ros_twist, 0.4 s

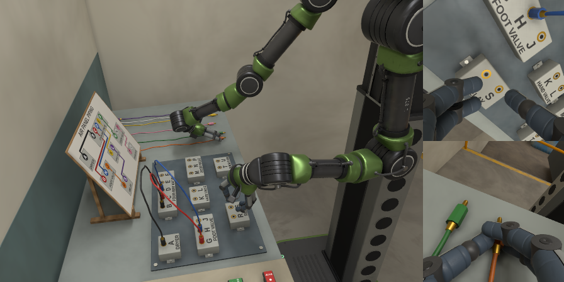R 412 -407 16, -85 -4 -53, -28 89 37, 0, tips 0 -8 142, 12 -3 142, -12 15 147. L 436 155 130, 16 -28 -95, 76 -58 30, 23, tips 0 20 146, 12 -20 147, -12 -20 146. Base. Camera 559 875 822, -7 -84 -54, -99 12 -6

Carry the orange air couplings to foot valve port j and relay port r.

right_twist: {linear: {x: -0.011, y: 0.000, z: 0.046}, angular: {x: 0.00, y: -0.02, z: 0.05}}
right_gripper: {position: 0.000}
right_thumb: {thumb_x: 0.000, thumb_y: -0.007, thumb_z: 0.006}
right_index: {index_x: 0.000, index_y: 0.005, index_z: 0.003}
right_middle: {middle_x: 0.000, middle_y: 0.004, middle_z: 0.003}
left_twist: {linear: {x: 0.012, y: -0.007, z: -0.003}, angular: {x: 0.08, y: -0.03, z: -0.04}}
left_gripper: {position: 0.023}
left_thumb: {thumb_x: 0.000, thumb_y: 0.000, thumb_z: 0.000}
left_index: {index_x: 0.000, index_y: 0.000, index_z: 0.000}
left_middle: {middle_x: 0.000, middle_y: 0.000, middle_z: 0.000}
cmd_vel: {linear: {x: 0.000, y: 0.000}, angular: {z: 0.000}}
